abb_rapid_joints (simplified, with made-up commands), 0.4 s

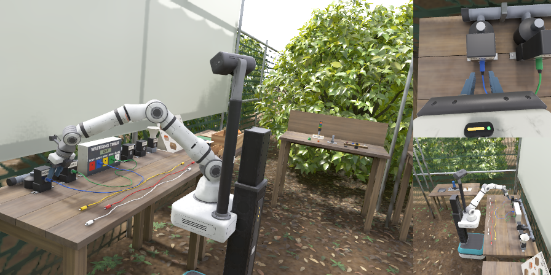R joints -43 44 73 -23 45 50, 635 455 92, 44 4 -90, 11 -99 0, 30. Torso joints 438. Base. Camera -535 1355 620, 42 -88 -21, -89 -45 11
MoveAbsJ [-43.1,43.5,72.6,-22.6,44.6,50.3], v10, fine, tool0;
g_MoveTo 30.2;
Set_torso [437.5];
Set_base [0.0,0.0,0.0];

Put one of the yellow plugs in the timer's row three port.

MoveAbsJ [-44.1,34.2,86.7,-11.7,34.9,23.1], v200, fine, tool0;
Set_base [0.2,0.0,0.0];
